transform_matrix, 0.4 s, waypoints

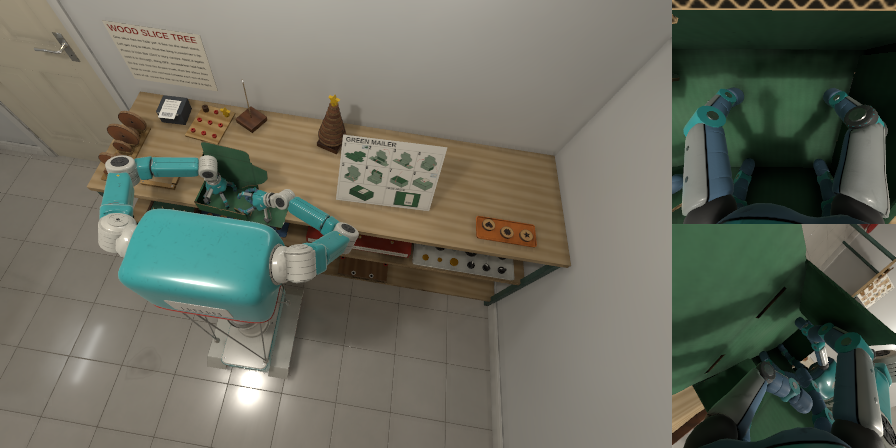R 389 41 842, 8 88 -46, 4 46 89, 0, tips 0 24 85, 43 0 123, 0 28 123, -48 0 126. L 413 154 814, 0 -1 -100, -64 77 -1, 109, tips 0 61 123, 62 0 123, 0 -62 123, -62 0 123. Base. Camera -317 -394 2176, 44 2 -90, 14 -99 5
right matrix: -0.996 0.044 0.082 0.389 0.093 0.460 0.883 0.041 0.001 0.887 -0.462 0.842; gripper: 0.000; thumb: 0.000 0.024 0.085; index: 0.043 0.000 0.123; middle: 0.000 0.028 0.123; ring: -0.048 0.000 0.126
left matrix: -0.768 -0.640 0.002 0.413 -0.640 0.768 -0.005 0.154 0.002 -0.005 -1.000 0.814; gripper: 0.109; thumb: 0.000 0.061 0.123; index: 0.062 0.000 0.123; middle: 0.000 -0.062 0.123; ring: -0.062 0.000 0.123
base: 0.000 0.000 0.000

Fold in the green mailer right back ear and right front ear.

right matrix: -0.996 0.046 0.082 0.392 0.094 0.461 0.882 0.065 0.003 0.886 -0.464 0.840; thumb: 0.000 0.023 0.085; index: 0.047 0.000 0.123; middle: 0.000 0.029 0.123; ring: -0.046 0.000 0.126
left matrix: -0.767 -0.641 0.000 0.411 -0.641 0.767 -0.008 0.154 0.005 -0.007 -1.000 0.798; gripper: 0.107; thumb: 0.000 0.058 0.124; index: 0.061 0.000 0.124; ring: -0.056 0.000 0.125
